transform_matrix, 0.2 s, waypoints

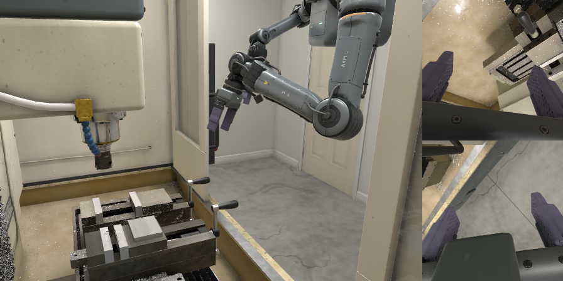R 301 -323 1231, 24 34 -91, -13 -92 -37, 94. L 394 95 1205, 34 8 -94, 37 91 21, 94. Base. Camera 336 1150 1465, 8 -96 -28, -100 -8 0
right matrix: 0.962 -0.134 0.239 0.301 -0.211 -0.917 0.337 -0.323 0.174 -0.375 -0.911 1.231; gripper: 0.094
left matrix: -0.865 0.368 0.341 0.394 0.417 0.905 0.082 0.095 -0.279 0.213 -0.936 1.205; gripper: 0.094
base: 0.000 0.000 0.000

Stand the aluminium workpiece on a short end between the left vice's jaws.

right matrix: 0.962 -0.134 0.239 0.301 -0.212 -0.918 0.337 -0.321 0.174 -0.374 -0.911 1.231
left matrix: -0.864 0.368 0.343 0.394 0.417 0.905 0.081 0.097 -0.280 0.213 -0.936 1.206
base: 0.000 0.001 0.001
